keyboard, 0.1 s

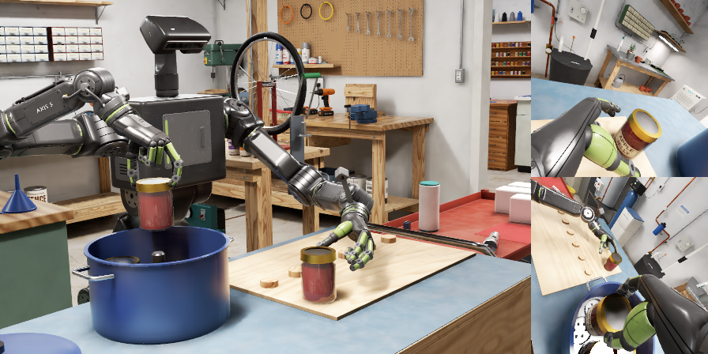R -233 243 1374, 1 100 1, 99 -1 -17, 64, tips 14 7 124, 24 86 125, 6 87 126, -10 42 56, -22 42 51. L 133 419 1395, -69 44 -57, -64 -1 77, 96, tips 15 10 124, 24 -104 125, 7 -104 125, -10 -40 66, -21 -39 60. Base. Camera 1383, 0 17 98, 100 3 0

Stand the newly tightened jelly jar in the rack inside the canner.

R> a3 f1 s1 q1 x15
